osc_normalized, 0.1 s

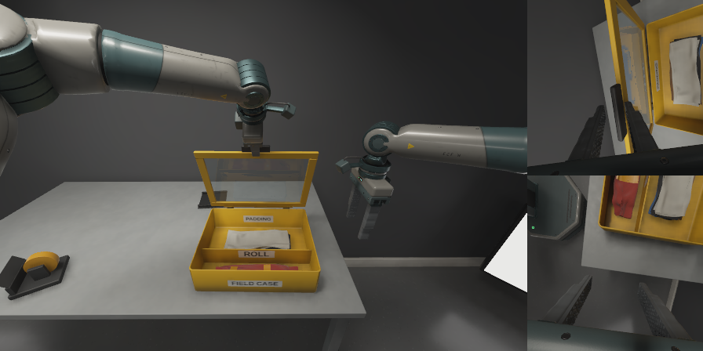R 601 -273 1092, 0 0 -100, 100 0 0, 78. L 755 22 1273, 66 -1 -75, -75 1 -66, 34. Base. Head 0 29. Camera 147 -1 1504, 88 0 -48, 0 -100 0

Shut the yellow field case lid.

[0.000, 0.000, 0.000, 0.000, 0.000, 0.000, -0.22, -0.036, 0.001, -0.013, 0.002, -0.011, 0.000, 0.47, 0.000, 0.000, 0.000, 0.000, 0.000]
